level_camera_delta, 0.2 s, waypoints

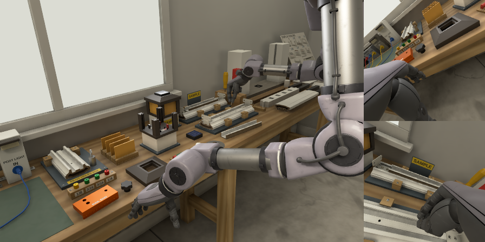R 245 413 1293, -14 98 -14, -48 6 87, 0, tips 15 39 125, 21 52 126, 5 55 126, -12 41 60, -27 39 55. L -84 519 572, 0 100 0, 85 0 -53, 96, tips 15 12 123, 26 -105 124, 5 -106 125, -16 -106 122, -40 -102 103. Base. Camera 1264, -1 37 93, 100 4 0

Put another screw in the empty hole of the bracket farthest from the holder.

R459507462494496507500t500506498i500497499m500496498r500500501l500500500 L500499500500500500500 B500500500
